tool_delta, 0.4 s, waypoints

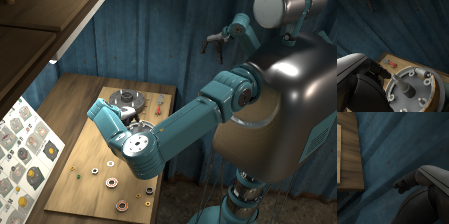R 253 709 1299, 0 100 0, -65 0 76, 96, tips 15 -12 123, 21 106 124, 4 106 125. L -84 817 883, 13 98 12, -40 17 -90, 70, tips 16 12 123, 16 -104 124, 6 -43 76. Base. Camera 962, 5 63 77, 100 -7 0

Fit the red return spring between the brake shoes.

L499494481500500500488t500491501i500508501m500500499 B500500500
